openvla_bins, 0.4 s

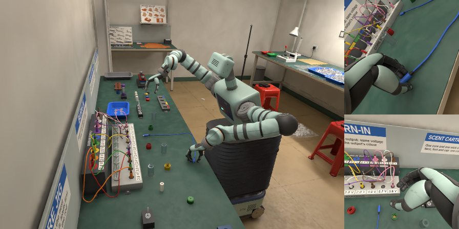R -118 -133 1349, -7 99 -14, -96 -4 26, 30, tips 12 18 104, 20 61 105, 5 61 105. L 114 232 1189, -5 90 44, 97 15 -19, 21, tips 13 -22 105, 20 -56 106, 5 -56 105. Base. Camera 747, 5 -89 -45

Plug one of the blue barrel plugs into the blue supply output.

128 128 128 128 128 128 95 128 128 128 128 128 128 128 128 128 128 128 128 128 128 128 0 128 121 127 128 135 127 128 133 128 128 128 128
